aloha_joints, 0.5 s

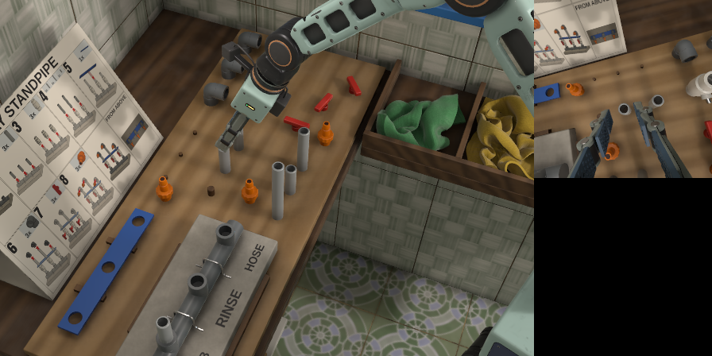R joints 9 47 13 92 -4 19 -16, 686 38 136, 40 13 -91, 30 -96 -1, 38. Torso joints 405. Base. Camera 36 708 1156, 40 -48 -78, -77 -64 0
[0.156, 0.813, 0.227, 1.603, -0.065, 0.326, -0.276, 0.28, 0.405, 0.000, 0.000, 0.000]

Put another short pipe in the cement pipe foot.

[0.138, 0.859, 0.210, 1.582, -0.067, 0.296, -0.264, 0.28, 0.405, 0.000, 0.000, 0.000]
